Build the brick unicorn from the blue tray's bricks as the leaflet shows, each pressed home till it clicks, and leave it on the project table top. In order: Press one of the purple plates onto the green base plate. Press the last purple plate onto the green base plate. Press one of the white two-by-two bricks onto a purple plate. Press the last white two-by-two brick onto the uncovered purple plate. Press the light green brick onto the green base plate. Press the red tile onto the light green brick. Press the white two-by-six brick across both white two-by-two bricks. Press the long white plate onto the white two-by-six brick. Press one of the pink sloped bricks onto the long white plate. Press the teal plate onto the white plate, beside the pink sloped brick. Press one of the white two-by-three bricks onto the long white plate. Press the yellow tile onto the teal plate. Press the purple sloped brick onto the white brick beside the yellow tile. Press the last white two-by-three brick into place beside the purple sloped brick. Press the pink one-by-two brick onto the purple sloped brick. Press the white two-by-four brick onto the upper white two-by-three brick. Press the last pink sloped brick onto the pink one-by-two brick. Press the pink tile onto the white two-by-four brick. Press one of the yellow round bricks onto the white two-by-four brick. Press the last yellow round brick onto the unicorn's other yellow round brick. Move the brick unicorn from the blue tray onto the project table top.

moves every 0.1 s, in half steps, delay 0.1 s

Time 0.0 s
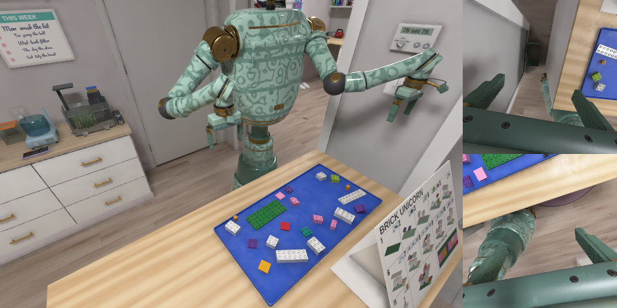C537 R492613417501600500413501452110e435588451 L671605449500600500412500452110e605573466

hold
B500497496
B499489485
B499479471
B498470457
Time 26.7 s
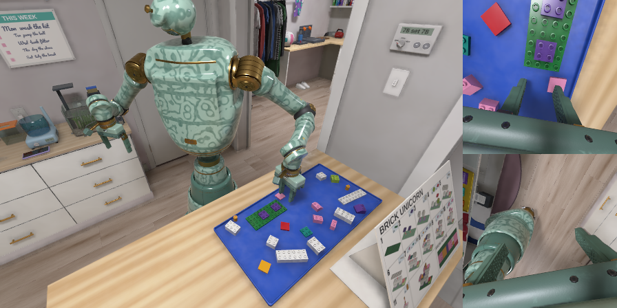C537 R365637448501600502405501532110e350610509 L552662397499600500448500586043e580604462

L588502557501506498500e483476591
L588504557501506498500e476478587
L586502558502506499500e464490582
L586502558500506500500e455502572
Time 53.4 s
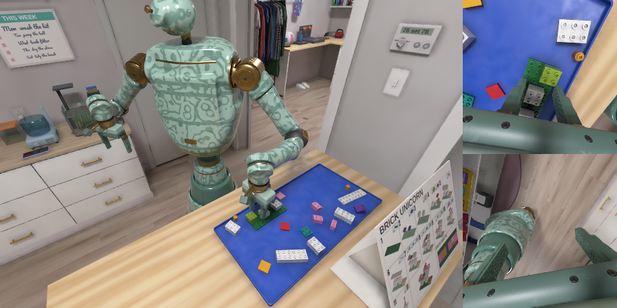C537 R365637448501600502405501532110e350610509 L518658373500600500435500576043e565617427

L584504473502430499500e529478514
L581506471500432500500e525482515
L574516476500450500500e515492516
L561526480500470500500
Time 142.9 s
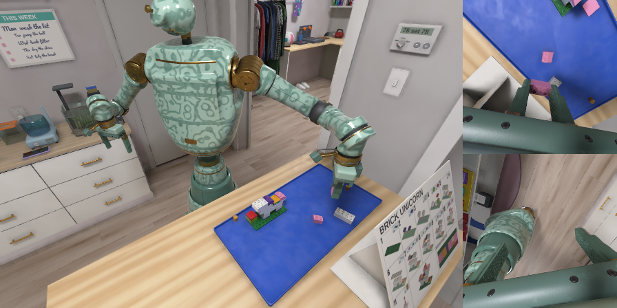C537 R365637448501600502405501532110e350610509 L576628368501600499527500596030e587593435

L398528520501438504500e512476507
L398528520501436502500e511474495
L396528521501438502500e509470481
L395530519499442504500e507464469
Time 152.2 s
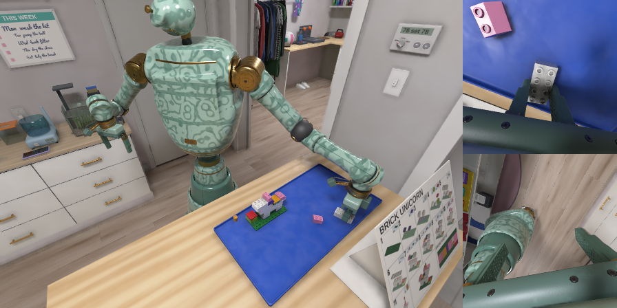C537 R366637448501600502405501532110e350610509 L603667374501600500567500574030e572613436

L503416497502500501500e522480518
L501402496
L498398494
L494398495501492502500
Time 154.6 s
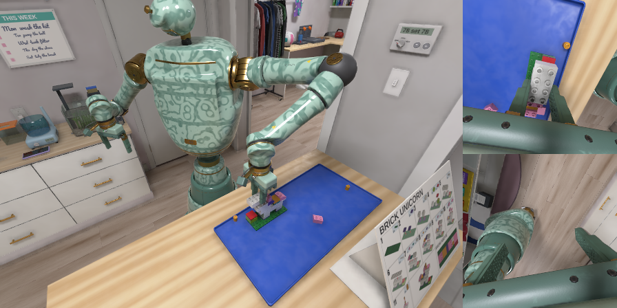C537 R365637448501600502405501532110e350610509 L520641374502600501444500583030e574543395

L501506496
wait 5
L501502496
hold
hold
hold
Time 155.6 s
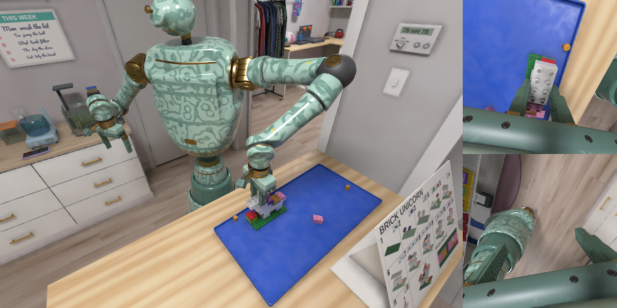C537 R366637448501600502405501532110e350610509 L520642374501600500444500583030e573544394

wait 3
L508504500501498502500
L515504500
L515506500
L510506499
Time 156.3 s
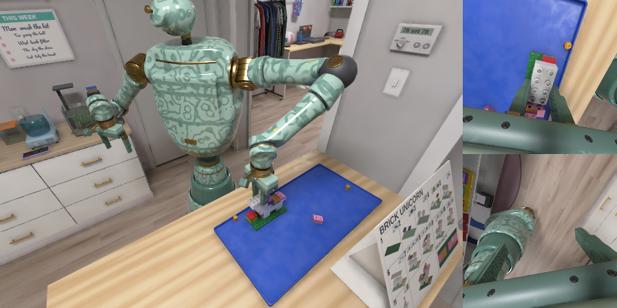C537 R366637448501600502405501532110e350610509 L521642374500600500443500582030e575545396

L503508497
L501510496
L501512496
L503512495
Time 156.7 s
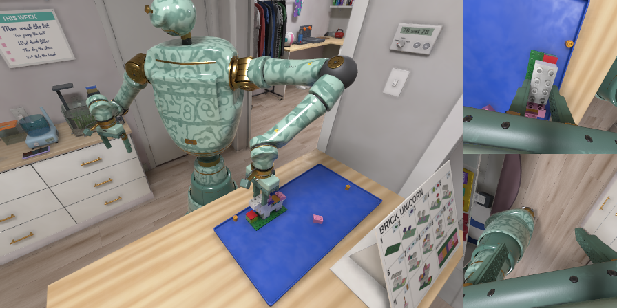C537 R365637448501600502405501532110e350610509 L522643375500600500443500582030e575545396

hold
hold
L503504497
L503498497
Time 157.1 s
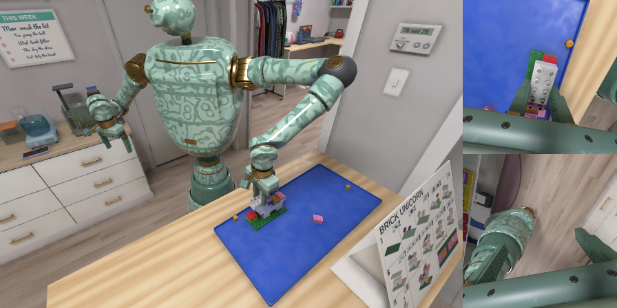C537 R365637448501600502405501532110e350610509 L522643375501600501443500582030e575545396

hold
L501500496
hold
L501502496
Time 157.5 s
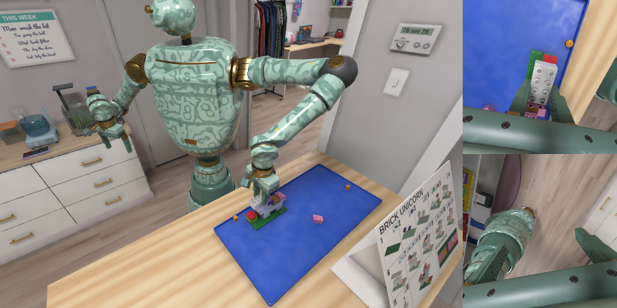C537 R365637448501600502405501532110e350610509 L522643375500600500443500582030e576545397

hold
hold
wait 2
L501506496
L501510498
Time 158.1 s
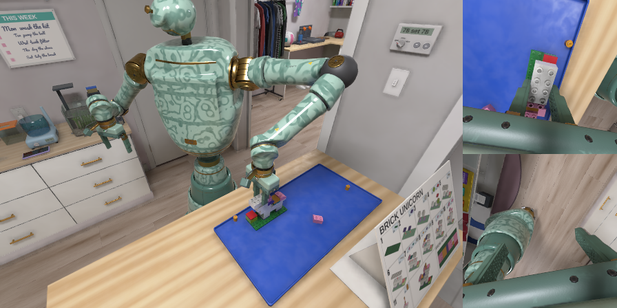C537 R365637448501600502405501532110e350610509 L522643375500600500443500582030e576545397

L503512497
L503512495
L501510496
hold
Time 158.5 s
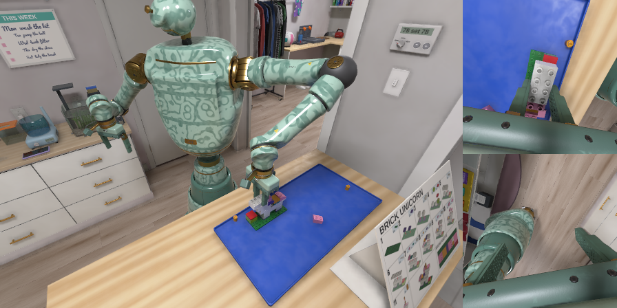C537 R365637448501600502405501532110e350610509 L522644375501600500443500582030e575545396

hold
L503514497
L503518497
L504520499
L504520499
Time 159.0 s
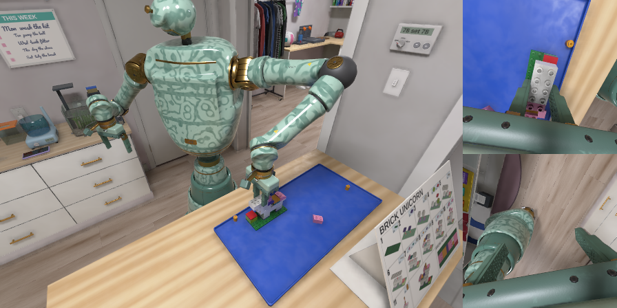C537 R365637448501600502405501532110e350610509 L522644375500600500443500582030e575545395

L504522499
hold
hold
L506524500
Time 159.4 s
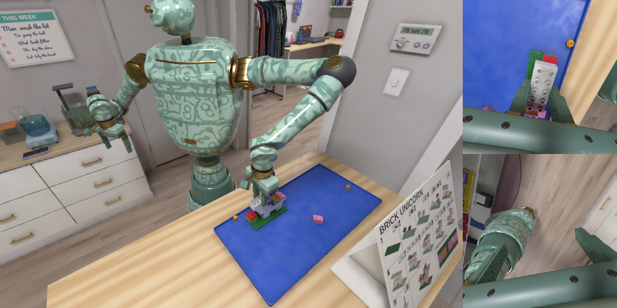C537 R365637448502600502405501532110e350610509 L522644375501600501443500582030e574545395

L506526500
L506528500
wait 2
L505516496
L503508495501498502511
L503506495
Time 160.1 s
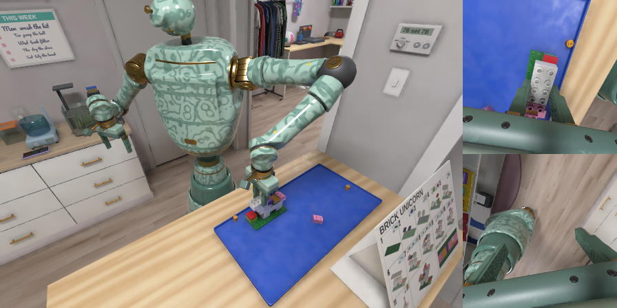C537 R365637448501600502405501532110e350610509 L522644375501600501443500582030e575545395

L501504498500500500500
L501502498
L501500496
L503488495
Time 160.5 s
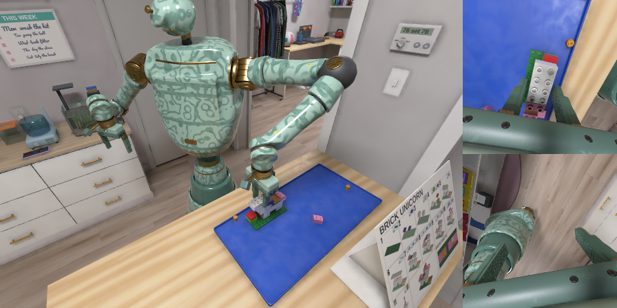C537 R365637448501600502405501532110e350610509 L522645375501600501443500582041e574545395

L509474495500498500500
L538462493500492500500
L565460493500486500503
L571478493500482500500
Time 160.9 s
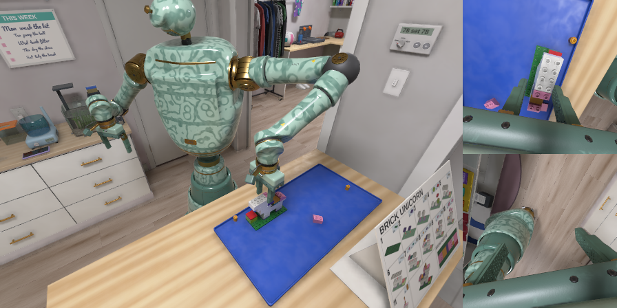C537 R365637448502600502405501532110e350610509 L527637374501600500440500580042e579544401

L565496493500480500500
L558504493502480499500e535648590
L560512492500476500500
L584522494501466498500
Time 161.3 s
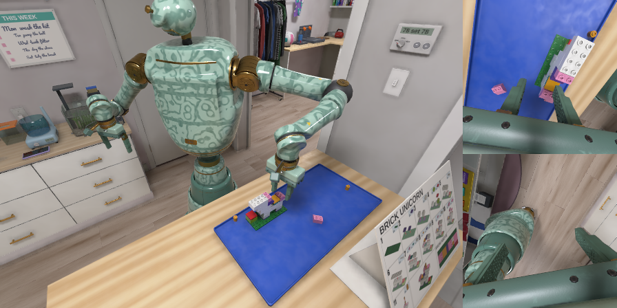C537 R366637448502600502405501532110e350610509 L540635374499600500429499571044e591569422

L596536492501460498500
L596556492499456498500
L589568492499456498500
L587572491499460498500
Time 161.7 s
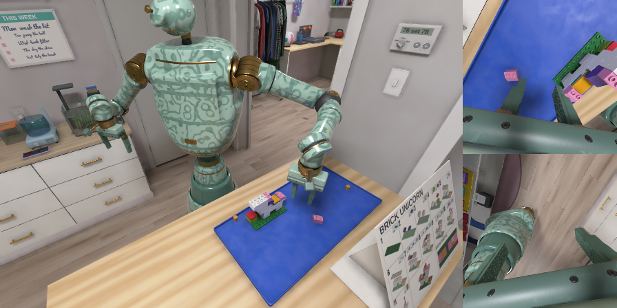C537 R366637448502600502405501532110e350610509 L559644373499600500411499546044e591583435

L581572490499468498500
L567568492499476498500e487536525
L548558494499484498500e487530521
L528544496e492518515
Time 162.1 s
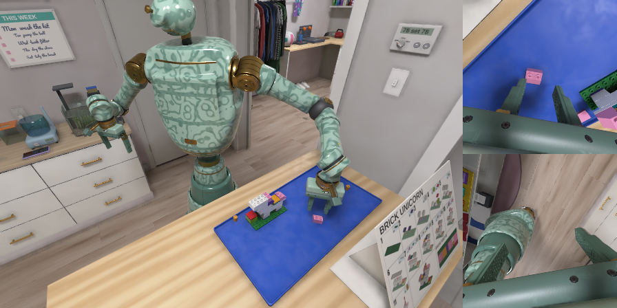C537 R366637448501600502405501532110e350610509 L574658373499600500404499527044e588592440

L511530497e496510514
hold
L503508495
hold
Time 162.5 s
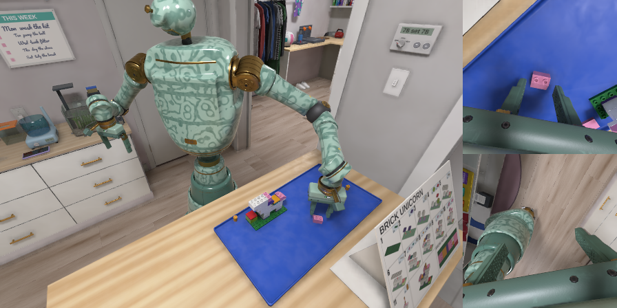C537 R365637448501600502405501532110e350610509 L576662373500600500403500525044e586595441

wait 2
L501514498
L502524501500498500500
L502530501
L501534498
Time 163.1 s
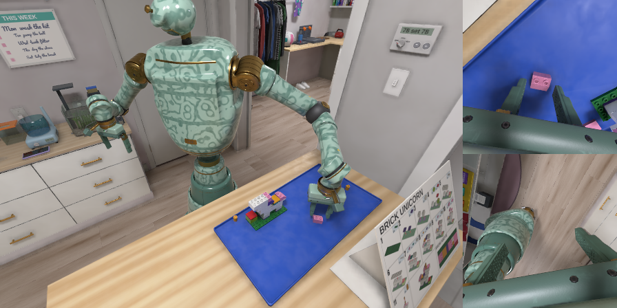C537 R365637448501600502405501532110e350610509 L576663373500600500403500525044e586596441

L501528496
L503518495
L503512497
hold
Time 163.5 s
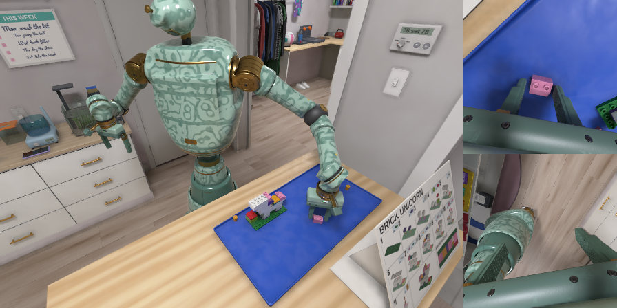C537 R366637448501600502405501532110e350610509 L576669373500600499403500524044e584598441

hold
hold
L501504496502500501460
L501504496502500501460
L503506495500500500467
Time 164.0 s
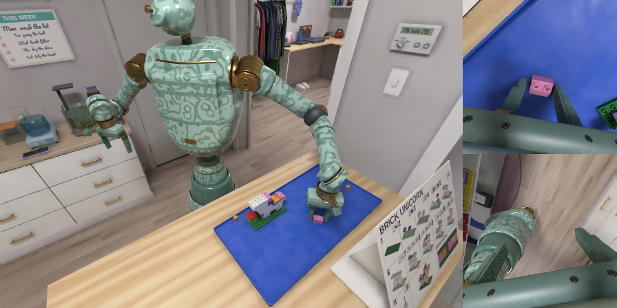C537 R365637448501600502405501532110e350610509 L576669373500600500403500524032e584598441

hold
hold
hold
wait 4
L495494497500502500500
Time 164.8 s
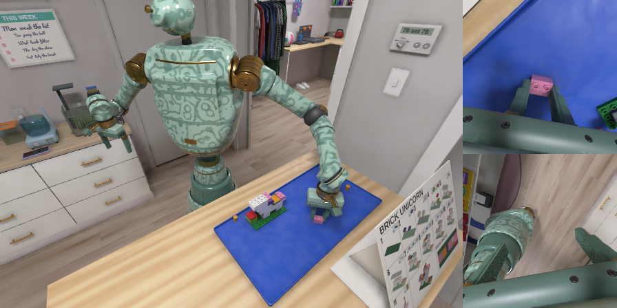C537 R365637448501600502405501532110e350610509 L576669373500600500403500524030e584599441

L487478498500504500500
L466456500500514500500
L446440502500524500500e519466509
L434430503502532501500e521460500
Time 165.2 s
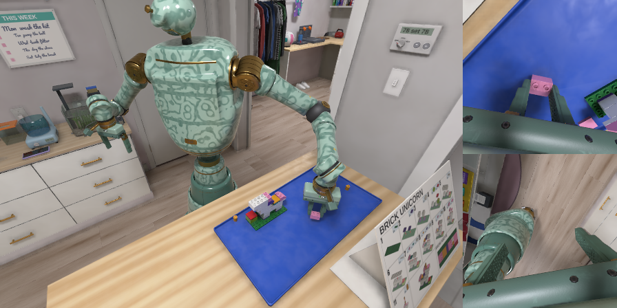C537 R366637448501600502405501532110e350610509 L570661374500600499405500531030e586595441

L432428504502538501500e520456490
L430428504502542501500e518454482
L428430505502542501500
L422440505502542499500
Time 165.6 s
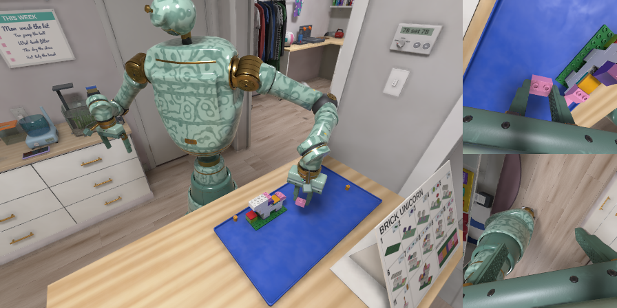C537 R365637448501600502405501532110e350610509 L555644375500600499418500557030e590587438

L420456503500540500500
L430474502501532502500
L442492503501520504500
L448500501501516502500e496450451
